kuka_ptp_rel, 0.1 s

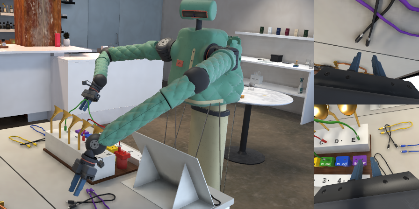R joints 50 77 -73 131 -147 53 -121, 651 -361 217, 64 11 -76, 18 -98 1, 23. L joints 87 26 -127 60 -95 33 44, 1061 280 77, 47 -1 -88, 4 100 0, 32. Torso joints 791. Base. Camera 1687 1411 780, -66 -71 -25, -74 67 6

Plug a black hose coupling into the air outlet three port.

L: PTP_REL {A1 0.01, A2 -0.01, A3 0.02, A4 0.02, A5 0.07, A6 0.10, A7 -0.07}
L: GRIP(25.2)
